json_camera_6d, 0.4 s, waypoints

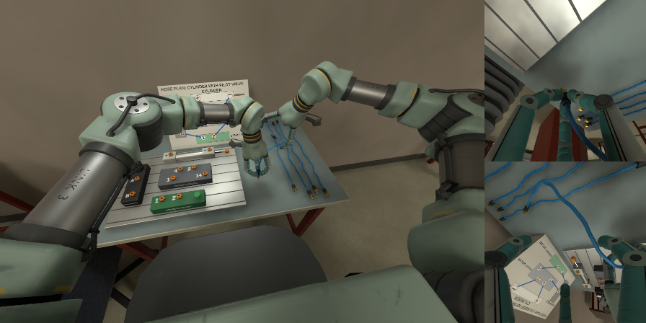R 135 -117 628, -29 37 88, -66 58 -47, 114, tips 0 -65 147, 56 32 146, -56 32 147. L 62 39 619, 19 75 63, -3 -64 77, 8, tips 0 12 146, 11 -6 146, -10 -6 146. Base. Head -10 48. Camera 585, 0 -67 -75
{"right": {"position": [0.135, -0.117, 0.628], "rotation": [0.688, 0.722, -0.077, -0.665, 0.584, -0.466], "gripper": 0.114, "thumb": [0.000, -0.065, 0.147], "index": [0.056, 0.032, 0.146], "middle": [-0.056, 0.032, 0.147]}, "left": {"position": [0.062, 0.039, 0.619], "rotation": [-0.982, 0.166, 0.095, -0.033, -0.638, 0.769], "gripper": 0.008, "thumb": [0.000, 0.012, 0.146], "index": [0.011, -0.006, 0.146], "middle": [-0.010, -0.006, 0.146]}, "base": [0.000, 0.000, 0.000], "head": [-0.175, 0.838]}

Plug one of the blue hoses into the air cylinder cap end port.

{"right": {"position": [0.172, -0.132, 0.654], "rotation": [0.852, 0.510, 0.117, -0.389, 0.767, -0.510], "gripper": 0.083, "thumb": [0.000, -0.055, 0.147], "index": [0.038, 0.022, 0.146], "middle": [-0.040, 0.023, 0.147]}, "left": {"position": [0.048, -0.015, 0.551], "rotation": [-0.971, -0.019, 0.237, 0.182, -0.703, 0.687], "gripper": 0.000, "thumb": [0.000, 0.002, 0.140], "index": [-0.003, 0.001, 0.138], "middle": [0.002, 0.003, 0.139]}, "base": [0.000, 0.000, 0.000], "head": [-0.175, 0.838]}
